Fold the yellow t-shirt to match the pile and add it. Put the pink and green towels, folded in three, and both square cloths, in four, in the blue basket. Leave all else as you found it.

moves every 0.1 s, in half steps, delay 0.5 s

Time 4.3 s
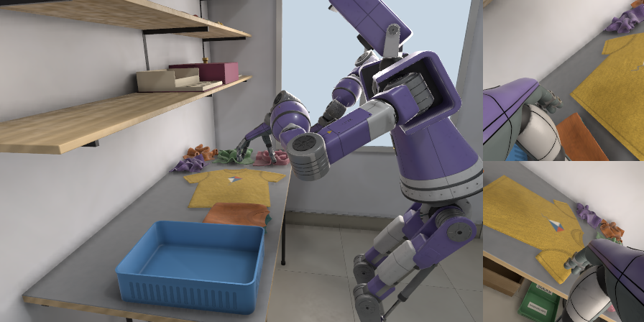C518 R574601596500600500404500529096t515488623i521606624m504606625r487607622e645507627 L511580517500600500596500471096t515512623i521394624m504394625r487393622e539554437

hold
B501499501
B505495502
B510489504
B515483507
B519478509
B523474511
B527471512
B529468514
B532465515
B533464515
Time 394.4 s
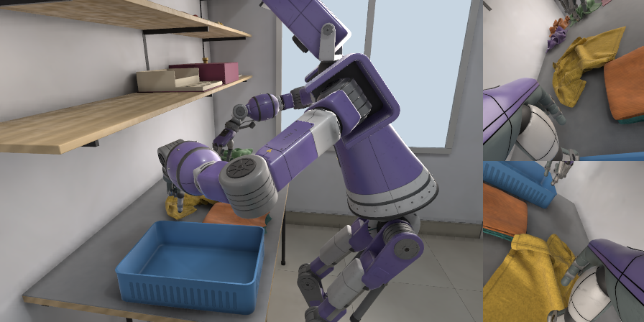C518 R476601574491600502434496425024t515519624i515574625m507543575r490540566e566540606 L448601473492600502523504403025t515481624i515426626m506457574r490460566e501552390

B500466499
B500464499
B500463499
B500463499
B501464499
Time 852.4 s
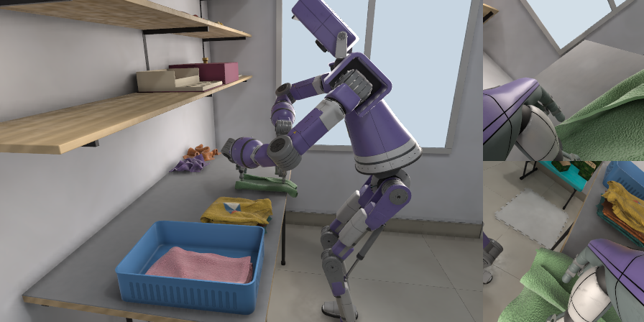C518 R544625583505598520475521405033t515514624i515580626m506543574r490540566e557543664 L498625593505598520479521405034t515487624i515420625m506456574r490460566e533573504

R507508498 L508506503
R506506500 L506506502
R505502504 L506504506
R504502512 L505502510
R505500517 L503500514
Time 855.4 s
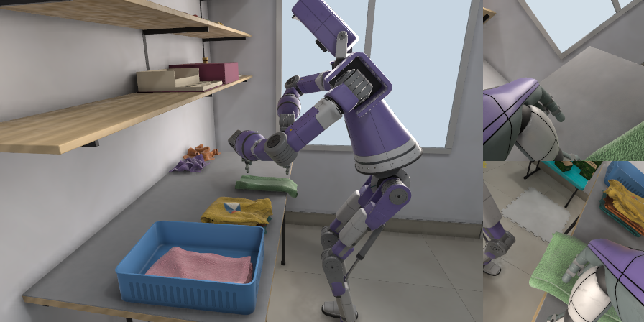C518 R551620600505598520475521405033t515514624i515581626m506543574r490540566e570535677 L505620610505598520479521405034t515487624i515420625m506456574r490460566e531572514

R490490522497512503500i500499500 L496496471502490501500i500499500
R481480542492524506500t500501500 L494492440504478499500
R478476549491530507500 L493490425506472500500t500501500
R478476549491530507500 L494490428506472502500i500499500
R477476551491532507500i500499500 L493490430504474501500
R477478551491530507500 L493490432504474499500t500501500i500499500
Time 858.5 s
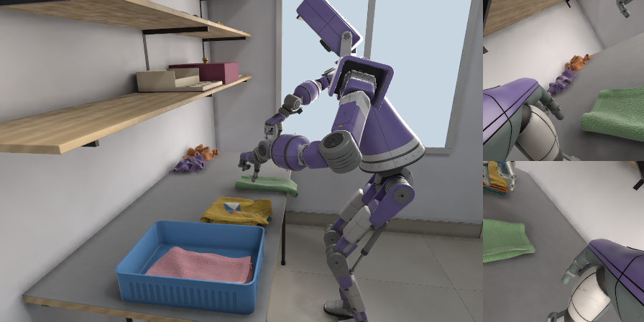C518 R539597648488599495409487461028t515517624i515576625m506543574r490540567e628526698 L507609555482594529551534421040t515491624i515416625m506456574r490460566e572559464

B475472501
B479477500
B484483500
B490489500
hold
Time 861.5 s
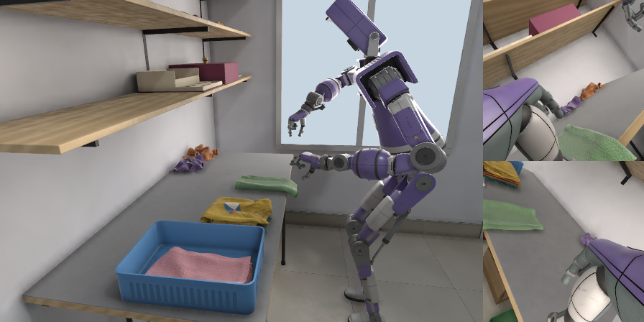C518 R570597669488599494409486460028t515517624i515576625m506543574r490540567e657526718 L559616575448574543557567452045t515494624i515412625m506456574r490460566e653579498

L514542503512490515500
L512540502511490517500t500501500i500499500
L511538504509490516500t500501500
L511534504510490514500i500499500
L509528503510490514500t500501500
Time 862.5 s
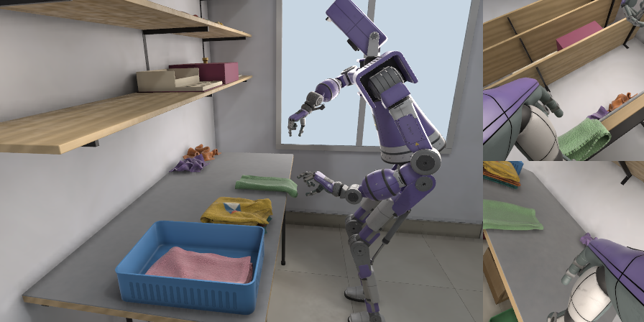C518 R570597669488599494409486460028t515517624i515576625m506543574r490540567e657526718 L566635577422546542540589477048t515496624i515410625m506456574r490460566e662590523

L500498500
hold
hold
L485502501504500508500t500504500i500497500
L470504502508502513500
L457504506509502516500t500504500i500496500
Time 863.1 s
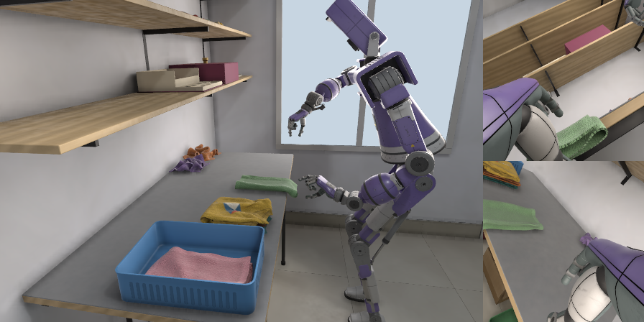C518 R570597669488599494409486460028t515517624i515576625m506543574r490540567e657526718 L566637577418541541536591482048t515496624i515410625m506456574r490460566e661591526

L457502508506500513500i500498500
L456500510506500508500
L456500510502500505500
L459498509
L463496508
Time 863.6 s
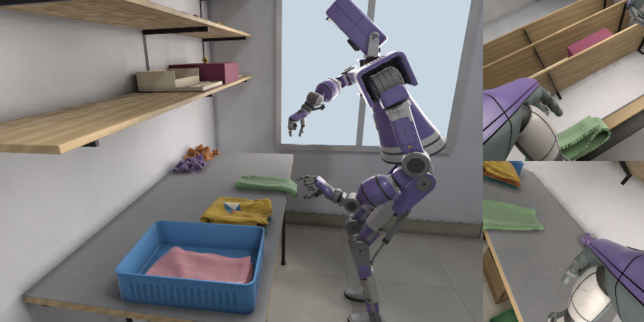C518 R570597669488599494409487460028t515517624i515576625m506543574r490540567e657526718 L562637578416534543530594485053t515499625i515407626m506456574r490460566e654594528

L477490505t500495501i500505501m500500499r500500499
L491484501t500498500i500502500m500501500r499500500
L498482499499500497500r499500500
L500484500t500494500i500505500m500500498r500500499
L500486500499500497500t500498500i500502500m500499500r501500500
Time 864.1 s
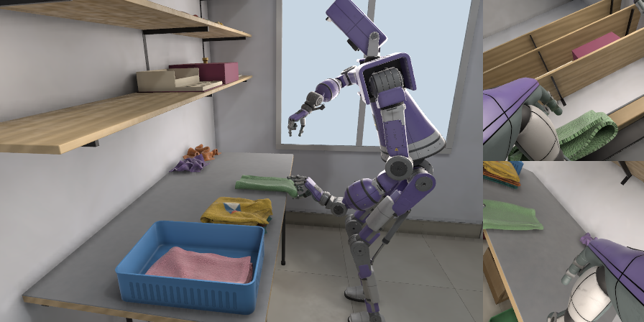C518 R570597669488599494409487460028t515517624i515576625m506543574r490540567e657526718 L551637580414527544524596488055t515501625i515406626m506456574r490460566e643598532

L500488500498500495500t500497500i500503500
L500488500496500492500t500498499i500502499m500500501r500500501
L500490500496500492500t500495500
L500490500496500492500t500497500i500504500
L500492500496500492500t500496500i500506500
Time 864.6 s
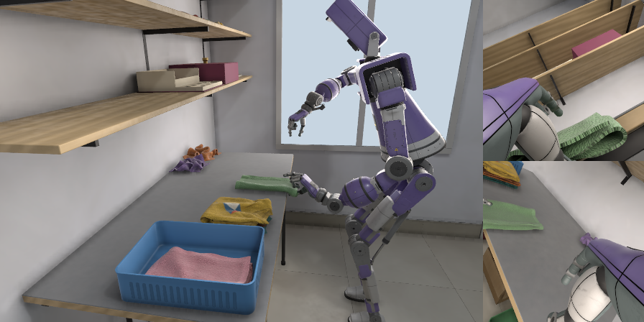C518 R570597669488599494409486460028t515517624i515576625m506543574r490540567e657526718 L549633580415529544526596487047t515496625i515411626m506457573r490460565e646597530

L500492500496500492500t500497500i500506500
L500494500496500492500t500494500i500505500
L500496500494500492500t500496500i500505500
L500496500494500492500t500495500i500505500
L500496500496500492500t500492500i500505500
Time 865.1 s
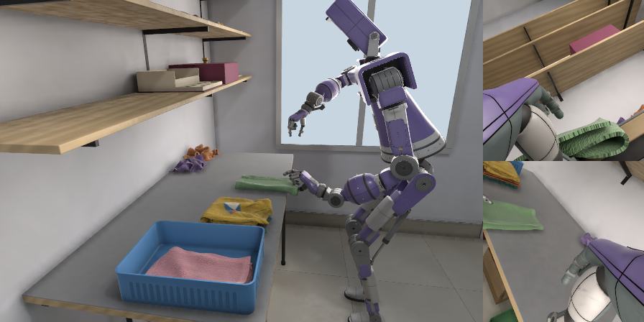C518 R570597669488599494409486460028t515517624i515576625m506543574r490540567e657526718 L549630580417536543532593484041t515492625i515415625m506456574r490460566e650595527

L500500500496500492500t500494500i500505500
L500502500496500492500i500505500
L500502500496500492500t500496500i500505500
L501504498494500492500t500496500i500505500
L503506499494500492500t500493500i500505500
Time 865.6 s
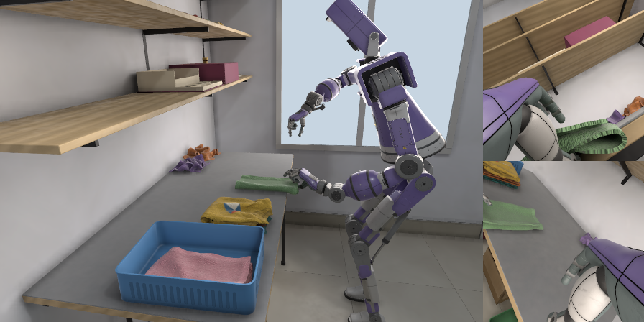C518 R570597669488599494409486460028t515517624i515576625m506543574r490540567e657526718 L549629580420544541539590480030t515485625i515424625m506456574r490460566e653594525

L503506499496500492500t500495500i500505500
L502504501496500492500t500495500i500505500
L501504498496500492500t500495500i500505500
L501506498498500495500t500495500i500505500
L503504499t500495500i500505500
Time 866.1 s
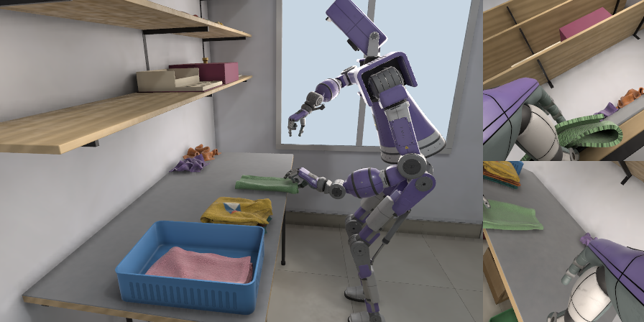C518 R570597669488599494409486460028t515517624i515576625m506543574r490540567e657526718 L549630580424552539546586476019t515478625i515431625m506456574r490460566e654593524

Lt500495500
Lt500492498i501508498m500500499r500500499
L500500500t501484495i503515495m500500497r500500497
Lt502479492i504520492
Li503517493m500500497r500500497
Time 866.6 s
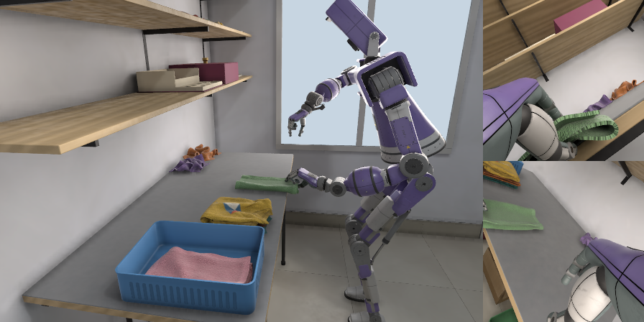C518 R570597669488599494409486460028t515517624i515576625m506543574r490540567e657526718 L549632580427557537551582474008t515470625i515438626m506456574r490460566e655593524

Lm500500497r500500497
Lt501483494m500500497
Lm500500497r500500497
Lm500500497r500499497
Li503517493m500500497
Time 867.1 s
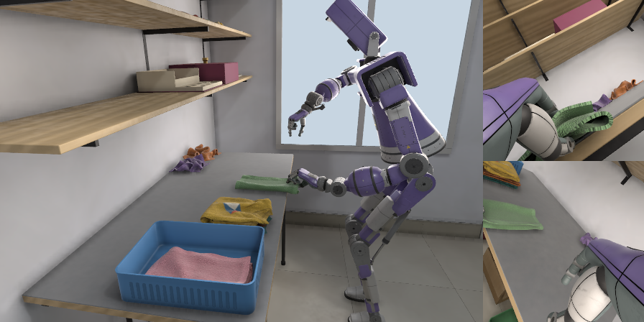C518 R570597669488599494409486460028t515517624i515576625m506543574r490540567e657526718 L550632580427557538551582474000t516464623i518444625m506456572r490460564e655593524

Lm500500497r500499497
L497488501m500500497r500499498
L495476502499500497500t501482494m500500497r500499498
L493468502r500499499
L493464502499498497500m500500498r500499499
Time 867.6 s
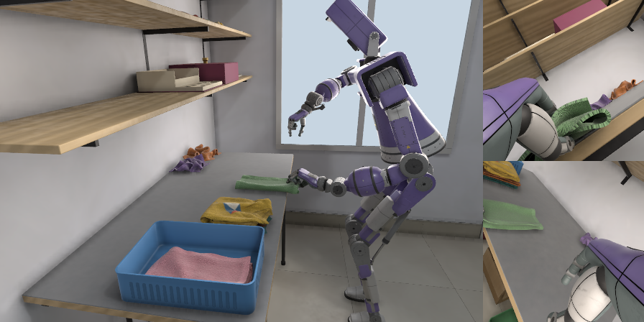C518 R570597669488599494409486460028t515517624i515576625m506543574r490540567e657526718 L550632580427557538551582474000t515464623i517445625m506455568r490459559e655593524

L490462503499498497500m500500498
L490460505499500497500i501518492
L488456504499500497500m500501499
L489456502t500482493
L486456503498500499500
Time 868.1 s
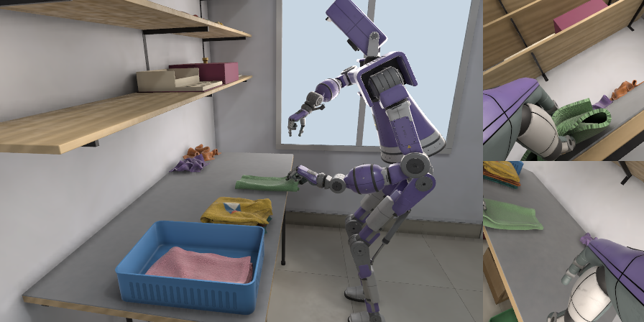C518 R570597669488599494409486460028t515517624i515576625m506543574r490540567e657526718 L549627580428558537552581474000t517463624i519445625m506454565r490458556e656592523

L481454506499500497500
L476452508499500497500
L473450510499500497500
L471450509499500497500
L469448508497500497500
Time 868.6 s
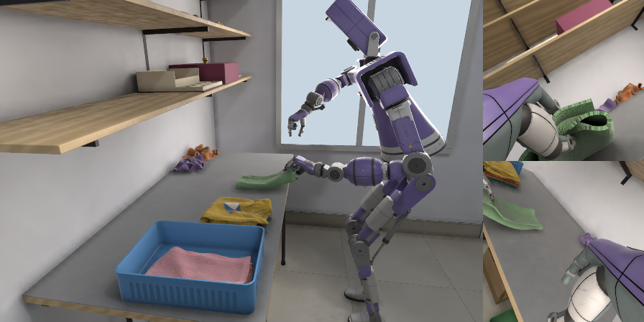C518 R570597669488599494409486460028t515517624i515576625m506543574r490540567e657526718 L546616581429560536554580473000t518463624i521445625m506455563r490457556e656592523

L467446509
L467446509499500497500
L466446511499500497500
L464444511499500497500
L464446512499500497500
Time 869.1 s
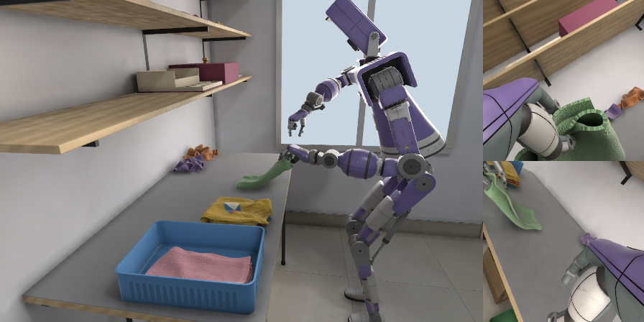C518 R570597669488599494409486460028t515517624i515576625m506543574r490540567e657526718 L539603583431563535556578472000t518463624i521445625m506455563r490457556e650594524

L464444512499500497500
L462442512499500497500
L462442510499500497500
L464444511499500497500
L466446511499500497500
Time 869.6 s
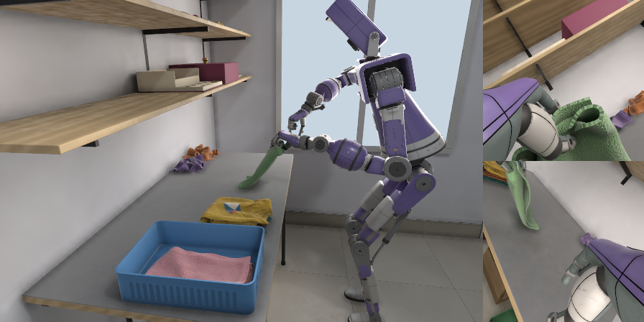C518 R570597669488599494409487460028t515517624i515576625m506543574r490540567e657526718 L530589586432565534558576471000t518463624i521445625m506455563r490457556e636598527

L469448510499500497500
L469448508499500497500
L471448509
L471446511498500499500
L471448511
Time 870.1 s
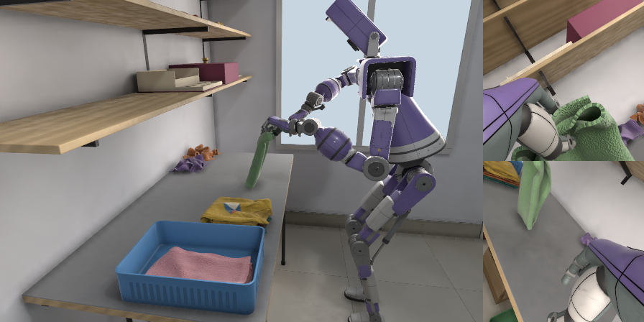C518 R570597669488599494409487460028t515517624i515576625m506543574r490540567e657526718 L520573589434568533560574470000t518463624i521445625m506455563r490457556e618598532

L473450510499500497500
L476454506
L478456507
L481466506
L485472505499500497500
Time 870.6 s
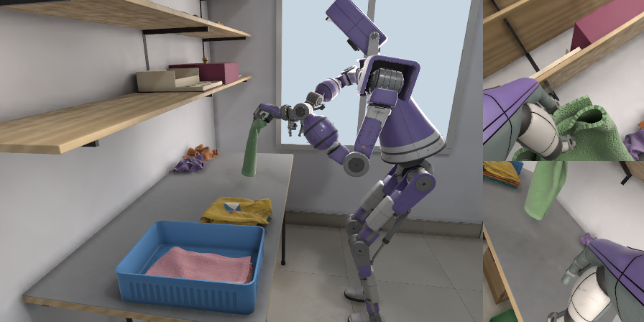C518 R570597669488599494409487460028t515517624i515576625m506543574r490540567e657526718 L511560591435569532562572469000t518463624i521445625m506455563r490457556e601593536

L491484501
L498494499500500500500
hold
hold
hold
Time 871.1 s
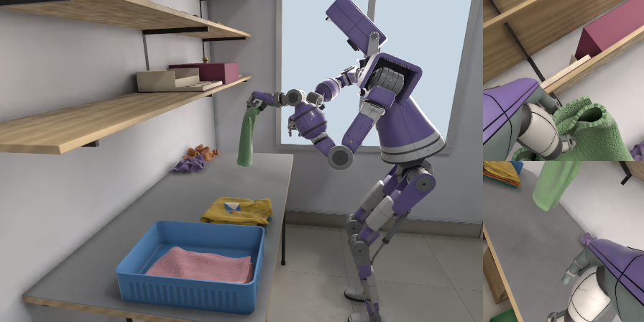C518 R570597669488599494409487460028t515517624i515576625m506543574r490540567e657526718 L505549593436570532563571468000t518463624i521445625m506455563r490457556e589588540

hold
hold
hold
hold
hold
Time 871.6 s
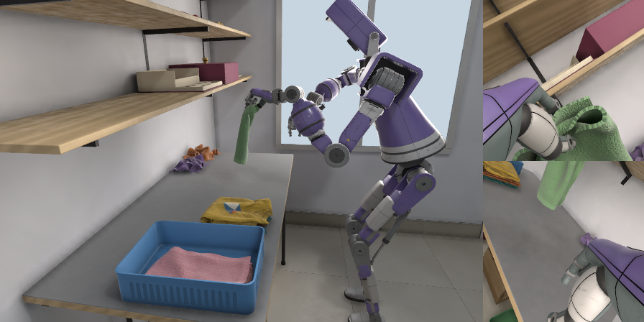C518 R570597669488599494409486460028t515517624i515576625m506543574r490540567e657526718 L505547593437571532563571468000t518463624i521445625m506455563r490457556e588587540

hold
hold
hold
hold
hold
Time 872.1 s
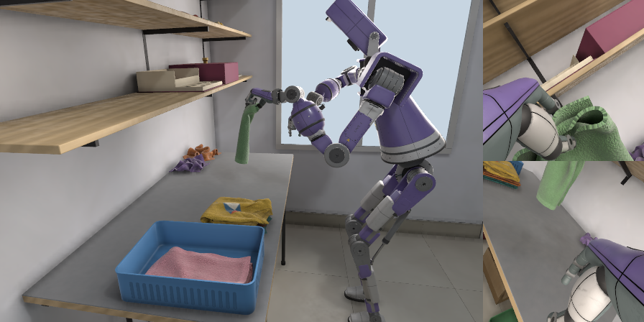C518 R570597669488599494409486460028t515517624i515576625m506543574r490540567e657526718 L505547593437571532563571468000t518463624i521445625m506455563r490457556e588587540

hold
hold
hold
hold
hold
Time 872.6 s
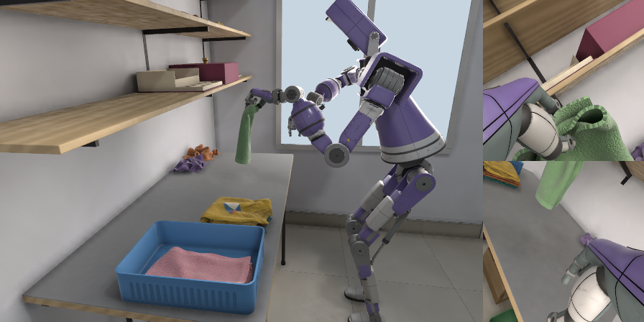C518 R570597669488599494409486460028t515517624i515576625m506543574r490540567e657526718 L505547593437571532563571468000t518463624i521445625m506455563r490457556e588587540

hold
hold
hold
hold
B500502500
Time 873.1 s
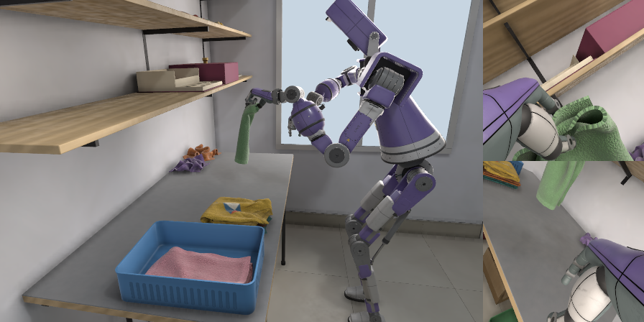C518 R570597669488599494409486460028t515517624i515576625m506543574r490540567e657526718 L505547593437571532563571468000t518463624i521445625m506455563r490457556e588587540

B501504500
B501506500
B501508500
B501511501
B501513501
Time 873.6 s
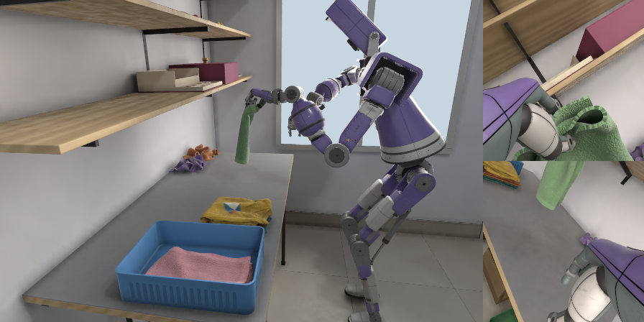C518 R570597669488599494409486460028t515517624i515576625m506543574r490540567e657526718 L505547593437571532563571468000t518463624i521445625m506455563r490457556e588587540

B501515500
B501516500
B502518501
B502520501
B502522501
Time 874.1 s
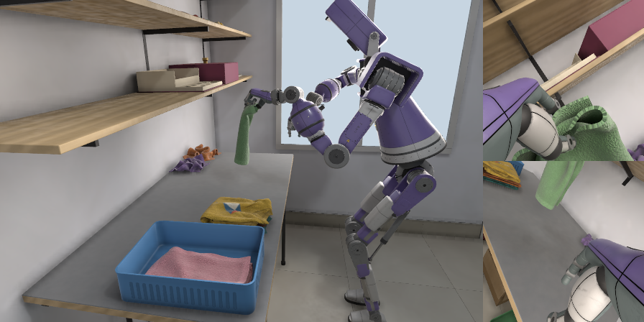C518 R568597665488599494409486460028t515517624i515576625m506543574r490540567e655526713 L504547589437571531563571468000t518463624i521445625m506455563r490457556e587587535

B502525500
B502526501
B502527501
B503529501
B503531501
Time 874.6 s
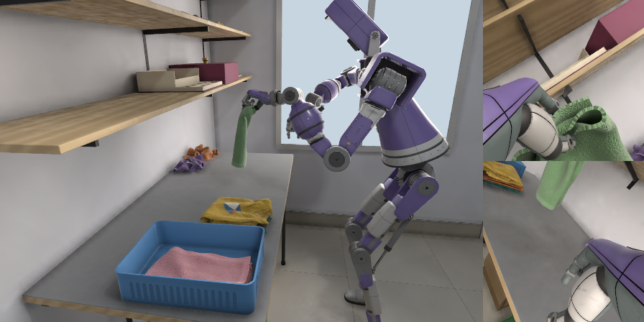C518 R565597656488599494409486460028t515517624i515576625m506543574r490540567e652526704 L501547580437571531564571469000t518463624i521445625m506455563r490457556e584587525

B503532501
B503534501
B503534501
B503535501
B503536501
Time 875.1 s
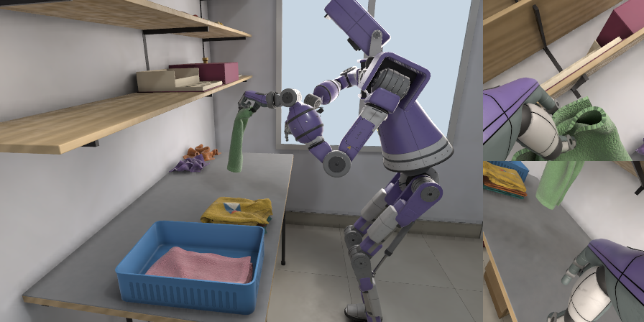C518 R561597642488599494409486460028t515517624i515576625m506543574r490540567e647526689 L496547565437571531564571469000t518463624i521445625m506455563r490457556e580587511

B504538501
B504539501
B503539501
B503540502
B504541502
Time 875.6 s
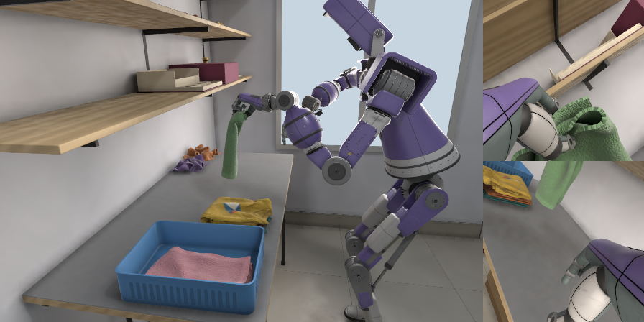C518 R555597624488599494410486459028t515517624i515576625m506543574r490540567e641526672 L491547547437571531564571469000t518463624i521445625m506455563r490457556e574587493

B504541501
B504541501
B504541501
B503541501
B503540501
